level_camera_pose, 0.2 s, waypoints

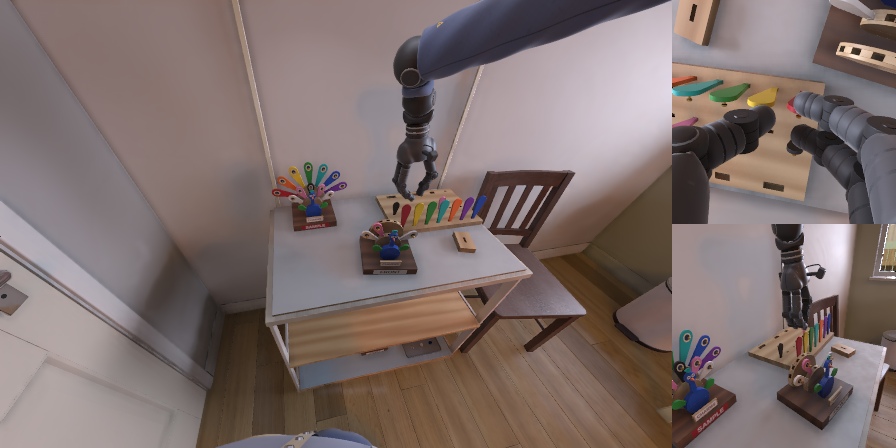R 249 392 605, 17 98 -6, -96 15 -22, 13, tips 0 -19 177, 15 17 178, -15 17 178. Base. Camera 1336, 0 66 75, 100 0 0
R562598401517598494404515478013t500500500i500500500m500500500 B500500500

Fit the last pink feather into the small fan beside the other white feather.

R571600407514599494402514515013
